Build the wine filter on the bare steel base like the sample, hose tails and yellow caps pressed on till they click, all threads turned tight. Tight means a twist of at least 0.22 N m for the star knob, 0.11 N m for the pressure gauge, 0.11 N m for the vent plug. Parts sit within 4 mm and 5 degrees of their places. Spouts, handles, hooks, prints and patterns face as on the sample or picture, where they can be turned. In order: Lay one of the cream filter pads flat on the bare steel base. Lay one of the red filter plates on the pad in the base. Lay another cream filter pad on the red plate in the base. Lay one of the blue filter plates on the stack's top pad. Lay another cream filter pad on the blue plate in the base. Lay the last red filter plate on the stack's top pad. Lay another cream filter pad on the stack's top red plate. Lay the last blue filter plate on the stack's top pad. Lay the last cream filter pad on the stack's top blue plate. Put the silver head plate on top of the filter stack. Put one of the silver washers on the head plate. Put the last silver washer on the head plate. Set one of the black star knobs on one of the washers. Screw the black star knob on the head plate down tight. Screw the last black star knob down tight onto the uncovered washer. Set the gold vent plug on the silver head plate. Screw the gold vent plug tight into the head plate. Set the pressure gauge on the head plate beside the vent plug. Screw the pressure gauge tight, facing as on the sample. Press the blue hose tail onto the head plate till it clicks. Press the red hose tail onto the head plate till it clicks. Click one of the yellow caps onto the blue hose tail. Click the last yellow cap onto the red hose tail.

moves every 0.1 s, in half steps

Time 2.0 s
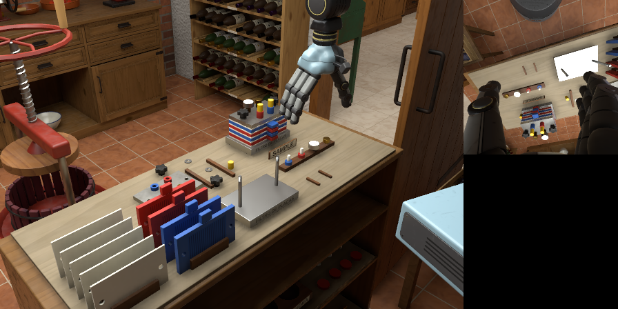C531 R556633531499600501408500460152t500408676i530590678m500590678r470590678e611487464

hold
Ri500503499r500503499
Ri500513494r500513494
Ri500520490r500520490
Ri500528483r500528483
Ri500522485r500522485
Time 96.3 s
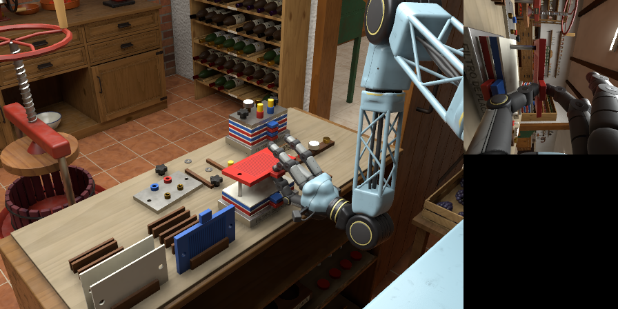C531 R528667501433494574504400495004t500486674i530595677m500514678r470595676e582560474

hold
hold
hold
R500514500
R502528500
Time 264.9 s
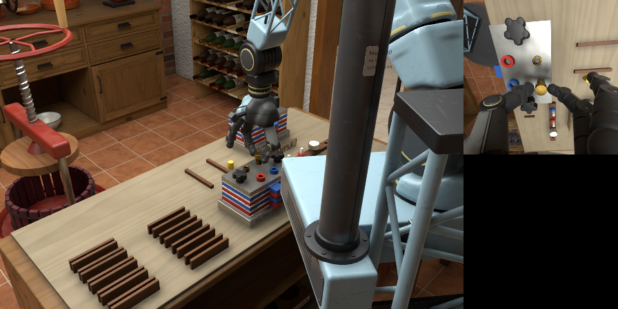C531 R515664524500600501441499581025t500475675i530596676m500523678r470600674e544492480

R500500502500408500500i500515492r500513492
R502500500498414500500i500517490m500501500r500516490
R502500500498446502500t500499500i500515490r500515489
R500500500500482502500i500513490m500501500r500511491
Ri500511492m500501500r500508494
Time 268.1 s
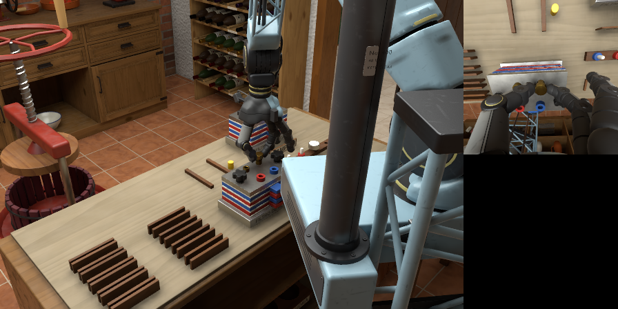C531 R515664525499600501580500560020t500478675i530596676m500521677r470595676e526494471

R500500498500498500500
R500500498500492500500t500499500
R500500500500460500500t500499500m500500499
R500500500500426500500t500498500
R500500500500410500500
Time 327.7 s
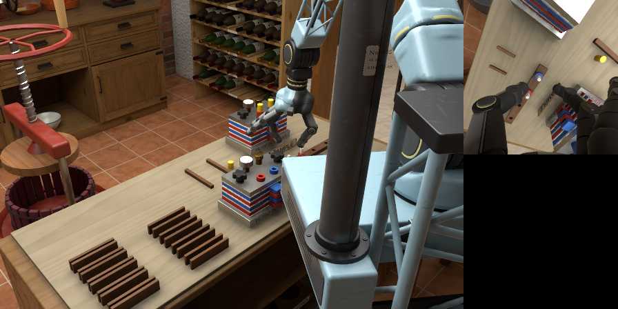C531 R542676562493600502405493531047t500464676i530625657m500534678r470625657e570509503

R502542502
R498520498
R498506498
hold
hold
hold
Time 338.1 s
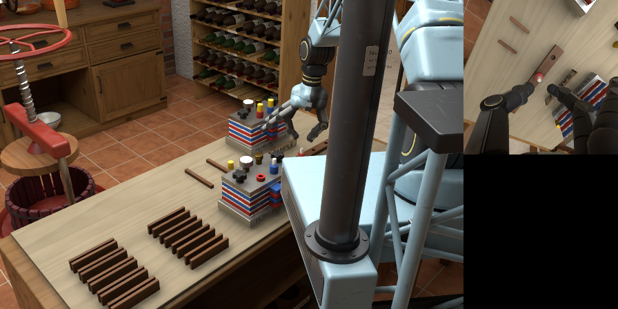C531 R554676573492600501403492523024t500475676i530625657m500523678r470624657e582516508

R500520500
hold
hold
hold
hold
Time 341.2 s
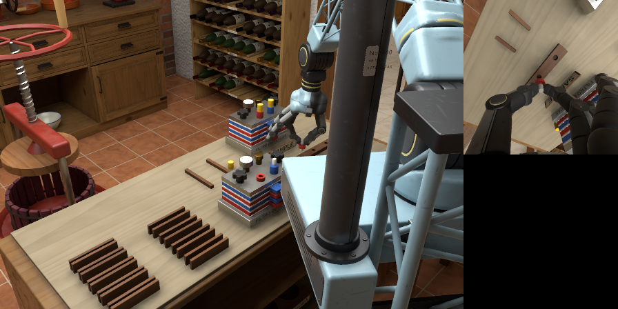C531 R554678573493600503402493520005t500485675i530606670m500513677r470607670e581517509

R484418467498504500500i500492505r500492505
R471424448500506500500i500492504r500493504
R462438431500506500500
R459452421498506500500
R457458419498506500500i500496501r500498501
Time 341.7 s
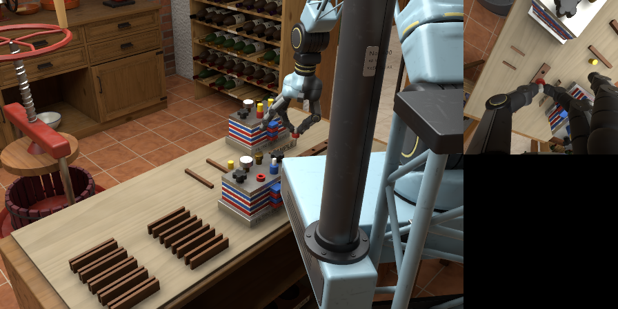C531 R545661556493600503404492525005t500485675i530597675m500513677r470599675e576499495

R457462417498506500500
R455462417498506500500
R455462417498504500500
R455460417498504500500
R455460417500506500500
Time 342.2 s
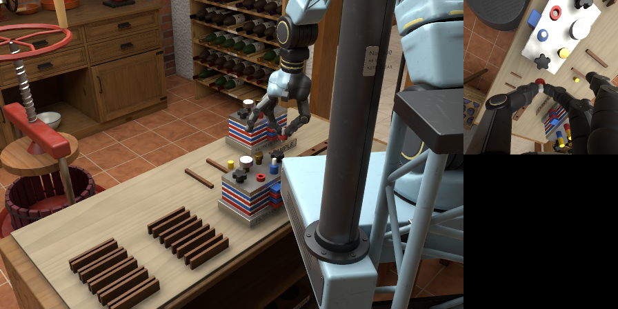C531 R533650534493600504405492530005t500485675i530594676m500513677r470598675e568485479

R455462417500506500500
R455462415498504500500
R457464415498504500500
R455480415498506500500
R455502419498508502500
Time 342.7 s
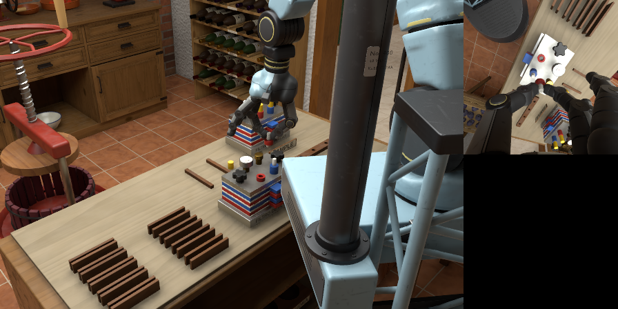C531 R520642511493600504407492535005t500485675i530594676m500513677r470598675e560475462

R466536440498508502500
R482560463498506500500
R493560484498504500500
R496542494
R500520498
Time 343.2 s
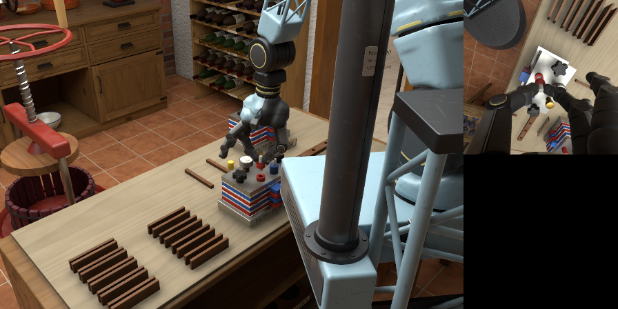C531 R516655503493600503408492540005t500485675i530594676m500513677r470598675e551480466

hold
R502500500
hold
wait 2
R500512500502500500500
R502524500504500500500
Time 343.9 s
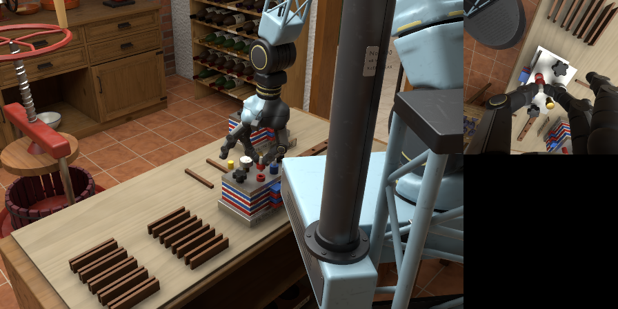C531 R516656504493600504408492539005t500485675i530594676m500513677r470598675e550481467

R500526500504500500500
R500520500
R500516500
R500516500
R500516500
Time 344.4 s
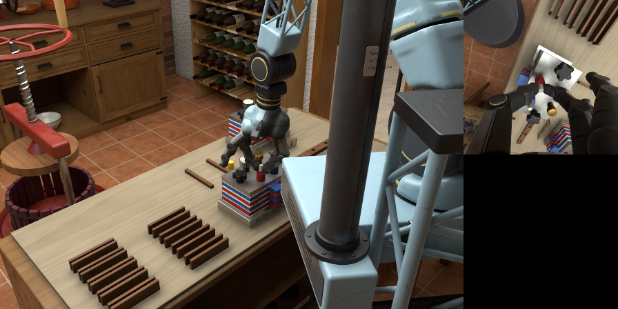C531 R516662504493600506408491539005t500485675i530594676m500513677r470598675e546484471

R500516500
R500522500
R500526500
R500532500
R500536500
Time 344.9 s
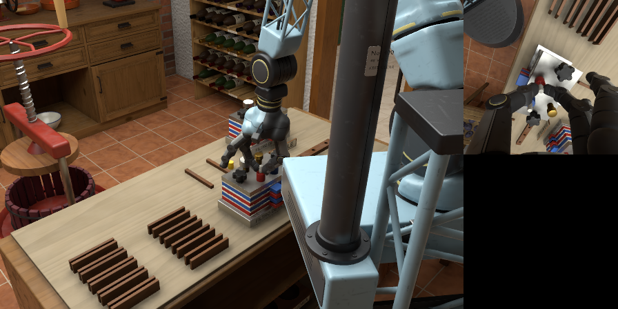C531 R516663504492599507409490539005t500485674i530594676m500514675r470598675e546485472

R500536500
hold
hold
R500524500t500516494i500500501m500475490r500499500
R500514500t500510497i500499501m500482495
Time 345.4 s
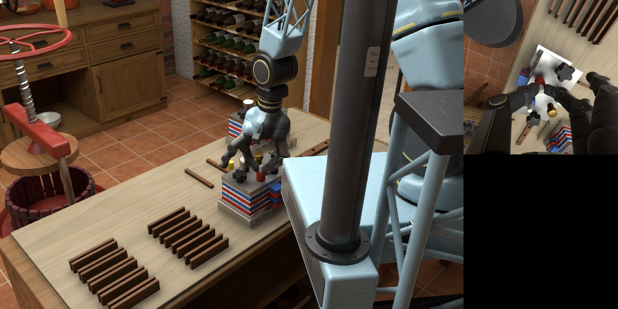C531 R516663504492599506409490539005t500485674i530595676m500514675r470597676e546485472

R500506500t500507498i500499501m500486497r500498500
R500498500t500505499m500490498r500498501
R500494500t500504499m500492498r500498501
R500492500t500504499i500501499m500494498r500499500
Rt500503499i500504498m500495498r500503499
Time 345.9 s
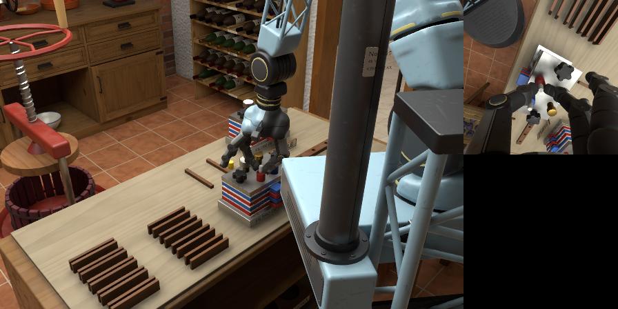C531 R516662504493600506408491539008t500483675i530594677m500514677r470594676e546484471

Ri500508496m500496498r500506497
Rt500502499i500510495m500496499r500509495
Ri500510495r500509495
Ri500509495m500497499r500509495
Ri500507496r500508496
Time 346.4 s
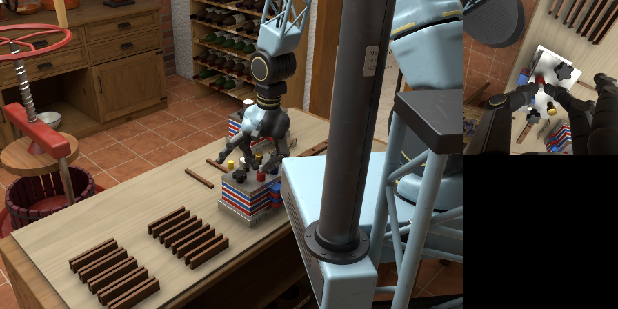C531 R516661504493600506408491539009t500483675i530607670m500515678r470607670e546484470

Rt500501500i500504498m500498499r500504498
Ri500498501m500499500r500498501
R500498500500502500500t500499500i500495503m500501500r500495503
hold
R500496500t500499500i500498501m500501500
R500484500t500499500m500501500
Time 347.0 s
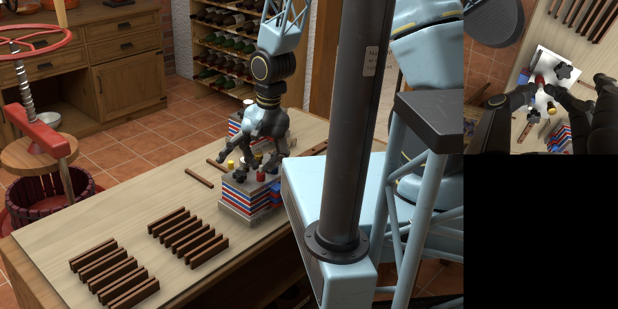C531 R516661504493600506409491540011t500482676i530605671m500516678r470605671e546484470

R500468502t500497500m500503500r500499500
R493456520t500493500i500507496m500507500r500506496
R485456543500504500500t500491500i500513492m500509500r500513491e515484483
R478476569498506500500i500514490r500515490e499504508
R469496586498506500500i500511491r500512491e488524535
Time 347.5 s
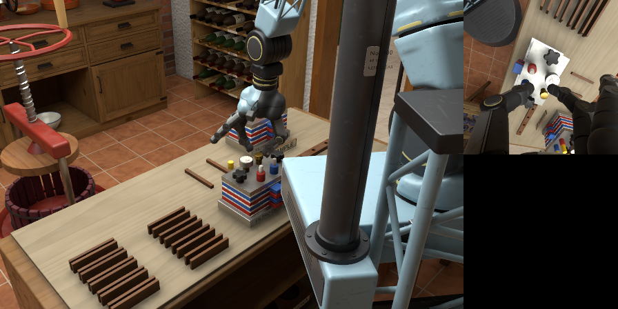C531 R514652510493600506410491542025t500475676i530614666m500523678r470613666e550480466

R466510594498506500500i500508493r500508494e483536547
R466512594500506500500e481540549
R466512592500506500500r500504496e481542547
R466512594500508500500e481544547
R466514594502508500500i500501499e481548547
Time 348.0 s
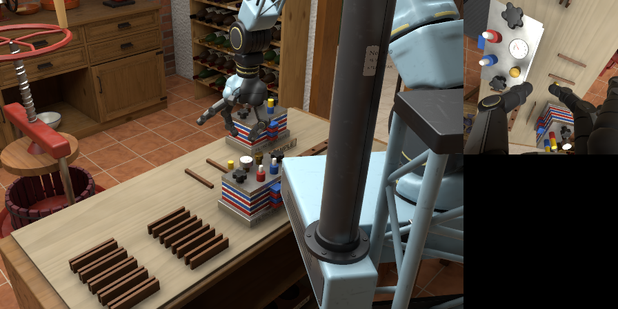C531 R504654538494600504413493548030t500472676i530624658m500526678r470624658e545491480

R468516592502506500500
R471530586500506500500
R473548578500508500500
R478570559502508500500
R486584537502508500500
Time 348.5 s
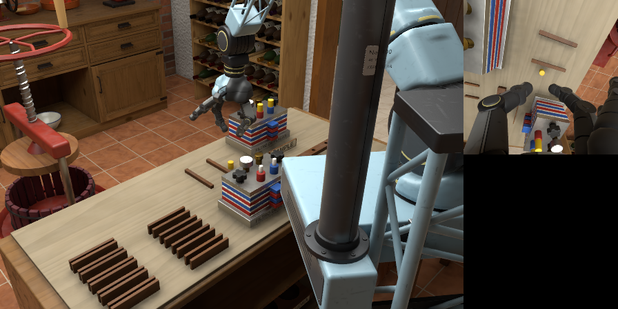C531 R496665560495600504416494554030t500472676i530625657m500526678r470625657e539508494

R493590518502506500500
R498584506502504500500
R500564498502504500500
R502540496
R502520498
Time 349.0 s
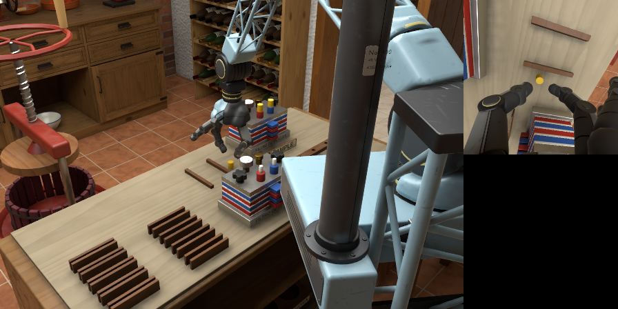C531 R496684563496600504418494558030t500472676i530625657m500526678r470625657e533522501

hold
hold
R500498498
hold
hold
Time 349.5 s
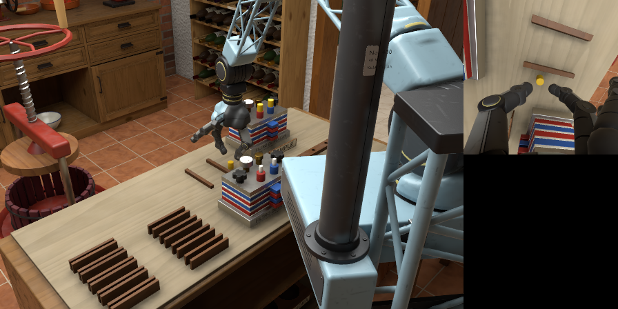C531 R496685563495600504418494557030t500472676i530625657m500526678r470625657e533523502

R500512500
R500526498498500502500
R500534498
R502532500
R500524500
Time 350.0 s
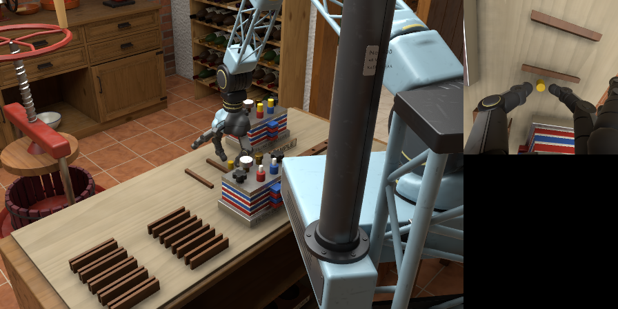C531 R496692562495600503418494557030t500472676i530625657m500526678r470625657e533527504

R500516500
R500508500
R500502500
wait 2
Rt500504500m500496500
Rt500507500m500493500
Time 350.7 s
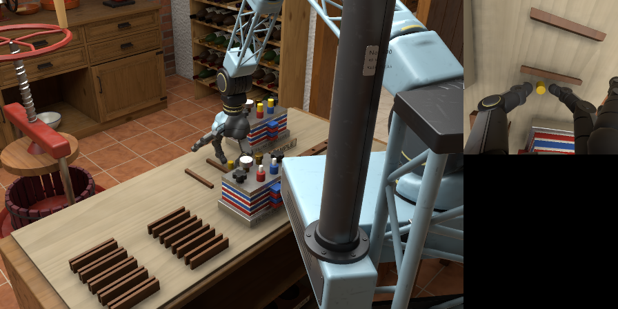C531 R495693562495600503418494558029t500473676i530625657m500525678r470625657e533529505

Rt500510500m500490500
Rt500505499i500499501m500493498r500499501
Rt500517493i500495505m500475489r500495505
Rt500529486i500493506m500458475r500493506
R500490500t500534481i500493506m500452468r500493506
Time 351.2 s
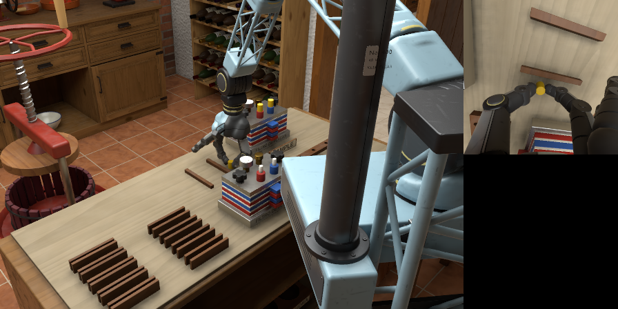C531 R495693562495600503418494558012t500481675i530623659m500516677r470623659e533529505

R500472500t500534481i500492506m500451467r500492506
R500446500500504500500t500533482i500492506m500452468r500492506
R502420500500506500500t500532483i500492506r500492506
R504402496500508500500t500531483i500492505r500492505
R509396487500512498500i500492505r500492505
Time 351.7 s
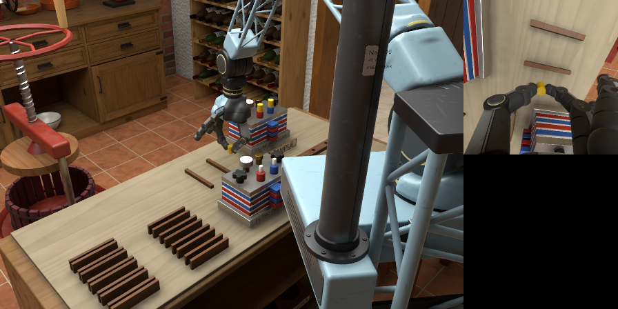C531 R496680562495600504420493560010t500483674i530611668m500516676r470611668e536517499

R518404471498512498500i500494504r500493504
R527418450498512500500i500493504r500493504
R542436433498512500500
R551454419500512500500i500498501r500495502
R554468411498512500500i500498501r500496502
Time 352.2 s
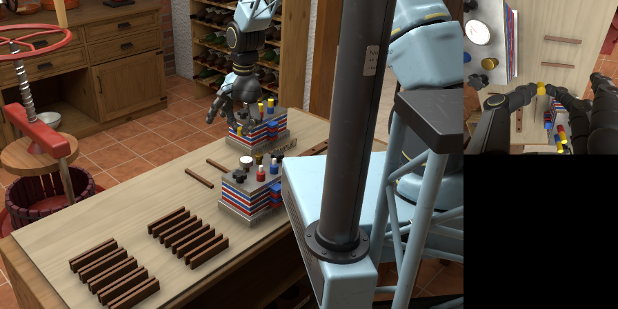C531 R505657547495600505428493569010t500483674i530600674m500516676r470600674e542496483

R554474409498512498500
R556476411498510498500r500496502
R554476411498510500500
R554478413498510500500
R553484417498510498500
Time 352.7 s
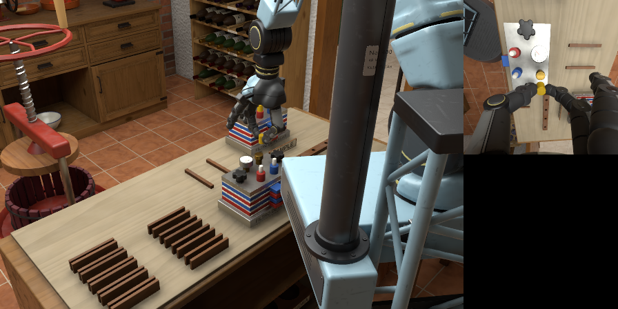C531 R519650523495600506436493577010t500483674i530600675m500516676r470595676e549481468

R542498431498510498500
R525514457498508500500
R513518481
R504510494498502498500
hold
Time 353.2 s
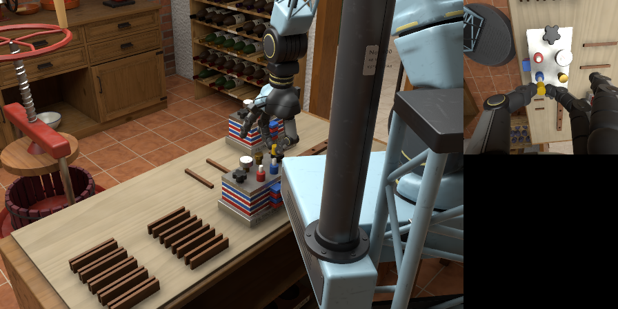C531 R526652512496600505441494580010t500483674i530599675m500516676r470595677e550479464

R500500498500500500500
R502500500
hold
hold
hold
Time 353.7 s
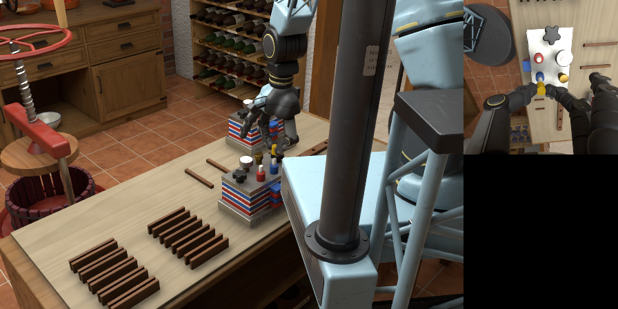C531 R526652512496600505441494580010t500483674i530599675m500516676r470595677e550479464

hold
R500512500502500502500
R498524500504500504500
R500526500504500504500
R500520500
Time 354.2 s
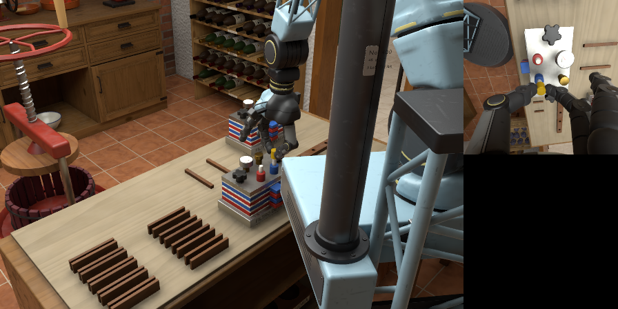C531 R525656512494600507441491580010t500483674i530599675m500516676r470595677e550481468

R500518498
R500516500
R500516502
R500516500
R500516498
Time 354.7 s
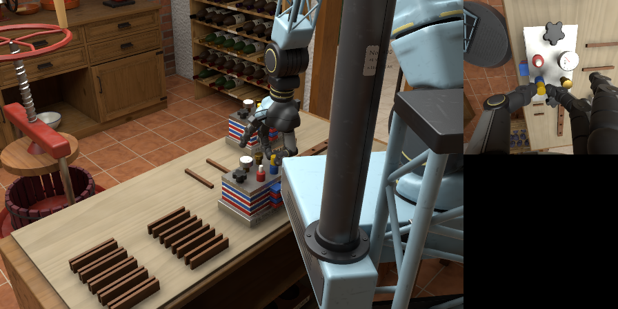C531 R525660512494600507441491580010t500483674i530599675m500516676r470595677e549484472

R500514500
R500518500t500532483i500499500m500450467
R500522500
R500526500t500533481i500498500m500449465
R500530500i500497501
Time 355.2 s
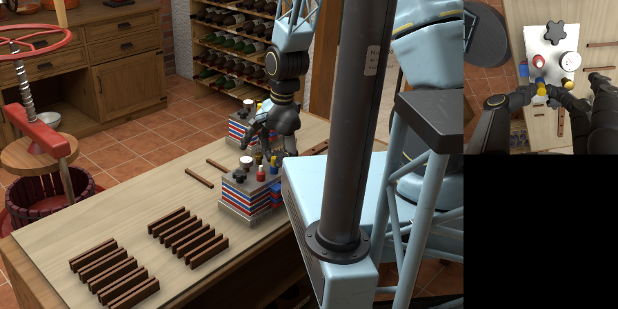C531 R526662512494599508441490580010t500484673i530598675m500517676r470595677e548485473

hold
Ri500498501m500447464
Rt500533482
hold
R498520502t500531483i500498501m500449466r500499500
R498514502t500526487i500496502m500455473r500497501
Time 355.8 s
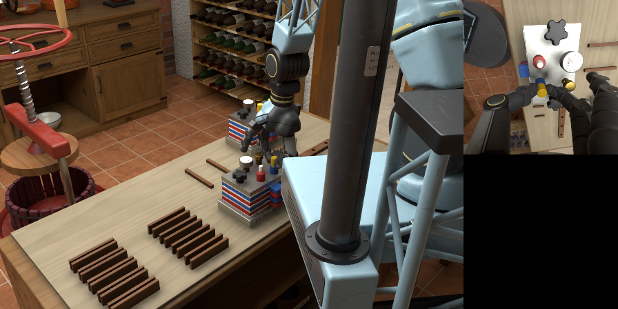C531 R526663512494599508441490580010t500484673i530594676m500517676r470594677e548485474

R498506502t500522491i500493503m500461480r500495502
R498502502t500517493i500493503m500469485r500493503
R500498500t500512496i500493503m500477490r500492503
R500496500t500508498i500495502m500485495
R500494500t500504499i500499500m500492497r500499500
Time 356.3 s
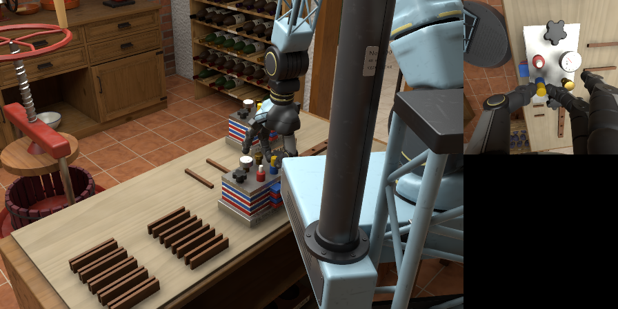C531 R525662512494600507441491580012t500482675i530585680m500517678r470585680e549485473

Rt500503500i500504498m500493498r500504498
Rt500500501i500511495m500499499r500511495
Ri500518492r500518492
Ri500519491m500498499r500519491
Rt500501499i500516491r500516491
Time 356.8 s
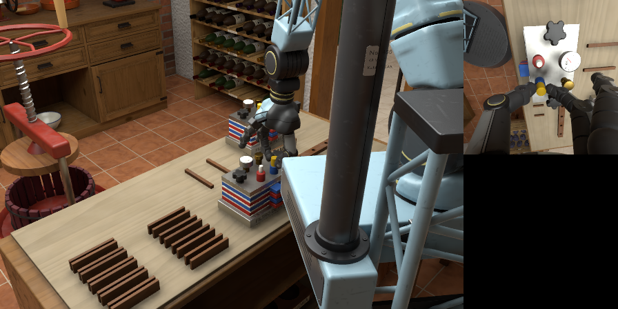C531 R525661512494600507441491580015t500480676i530602673m500519678r470602673e549484472

Rt500502499i500511493r500511493
Ri500505497m500498500r500505497
Rt500501500i500497502m500499500r500497502
R500500500500502500500t500499500i500493504m500501500r500493504
Ri500494504r500494504
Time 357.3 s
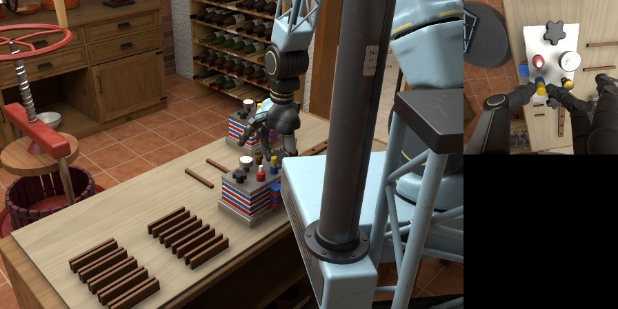C531 R525661512494600507442491581016t500480676i530607670m500519678r470607670e549484472

R500496500t500498500
R500482500m500501500
R502466506500498500500t500497500m500504500
R506464534t500493500i500507496m500507500r500507496
R512470569498500502500i500513491m500505500r500513491e526498508
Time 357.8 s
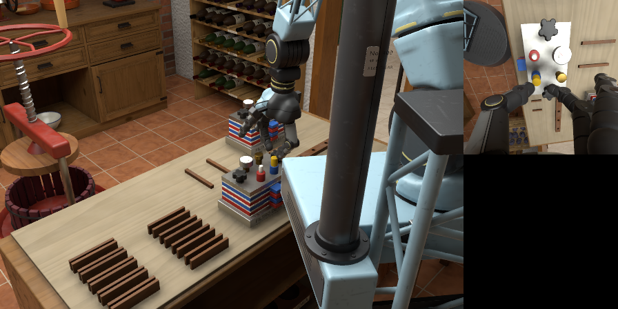C531 R526655517494600507441490580026t500475676i530610669m500524678r470609669e551481469

R516478593496502502500i500512491r500514490e530510526
R516480599498502502500t500498500i500510492m500501500r500512491e530516536
R518482601498502502500i500508493r500508494e528520540
R516484603498502504500i500509492r500505496e525524542
R516484603i500505496e524526540
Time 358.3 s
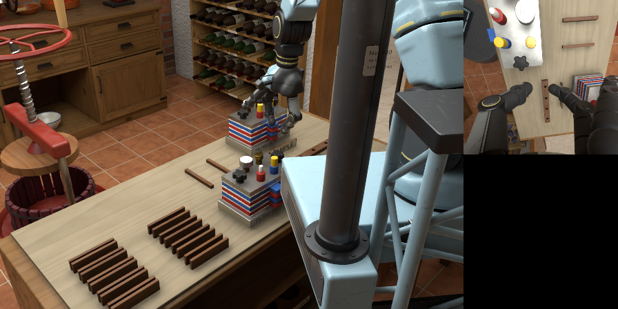C531 R531649545492600504442492581031t500472676i530620661m500526678r470624658e559486478

R518482601500502502500i500505496e520528539
R518482601500504502500i500505496
R518484603498502502500i500502498
R518484603498502502500
R518482603500502502500
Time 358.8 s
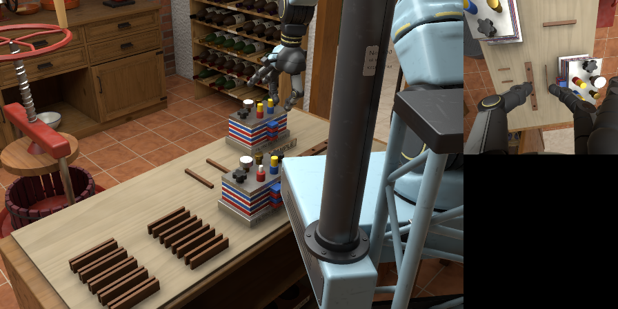C531 R536644572490599502444493583031t500472676i530624657m500526678r470624657e564495490

R516482601500502504500
R516484601
R518484603500502502500
R516484603500502502500
R516484603500502502500
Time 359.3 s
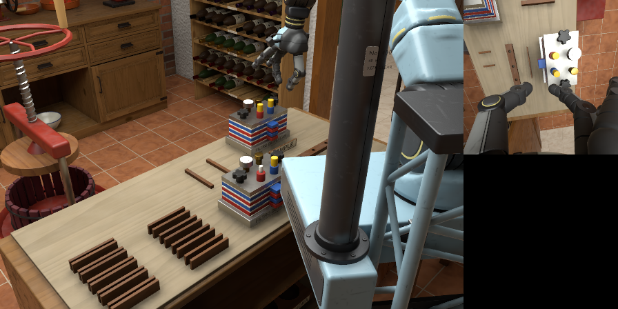C531 R540639600488599501446493584031t500472676i530624657m500526678r470624657e568509503

R516486601500502504500
R516492597500502504500
R516504593500502502500
R513534581500502502500
R510566565498502504500
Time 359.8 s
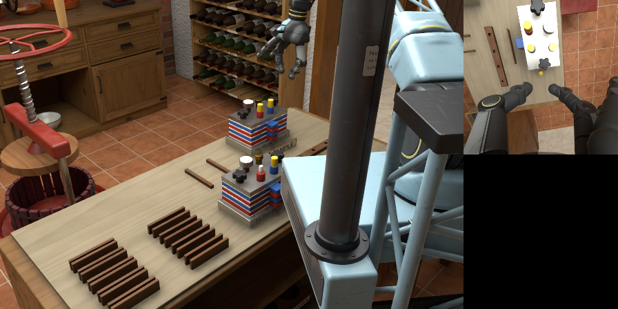C531 R545642625486599498447494585031t500472676i530624657m500526678r470624657e570532517

R506590538498502504500
R503602516
R500606502502502502500
R498606498500504502500
R500602500
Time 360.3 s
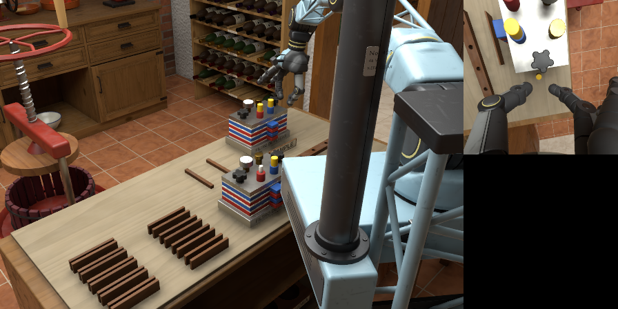C531 R545670629483599497449494586031t500472676i530624657m500526678r470624657e571556525

R500594500500502504500
R500574498
R502550500
R500524500
R498508500
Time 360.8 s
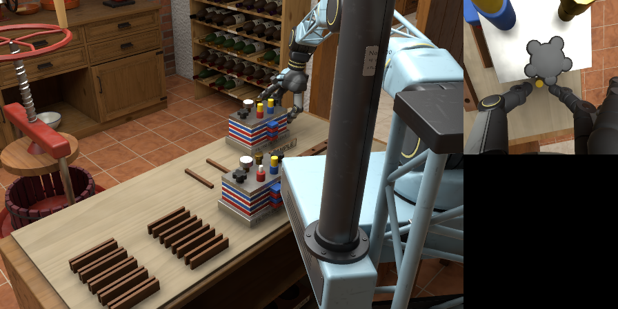C531 R545684629482598497450494586031t500472676i530624657m500526678r470624657e572569527

R500500500500500500500
hold
hold
hold
R500512498
R500526498
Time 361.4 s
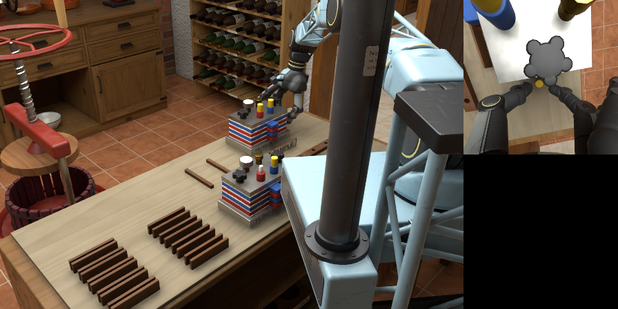C531 R545685629482598497450494586031t500472676i530624657m500526678r470624657e572569527

R500534500
R500530500
R500524498
R500516500
R500508502
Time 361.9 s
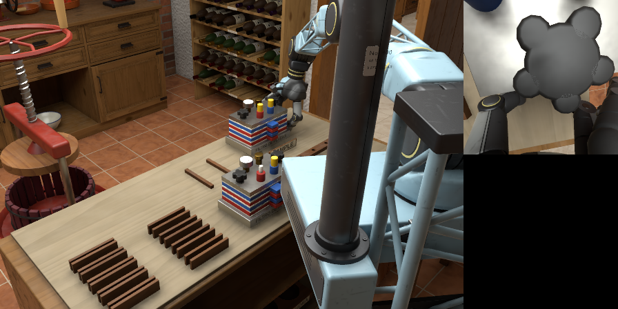C531 R545693629482598496450494586031t500472676i530624657m500526678r470624657e571576528

hold
hold
hold
Rt500504500m500497500
Rt500507500m500493500
Rt500510500m500490500
